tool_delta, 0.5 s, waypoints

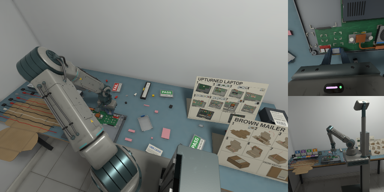R -233 763 521, 0 100 0, -96 0 27, 29. Base. Head -74 49. Camera 816, 0 75 66, 100 0 0

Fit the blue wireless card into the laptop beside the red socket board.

R505510505500500500494 B500500500
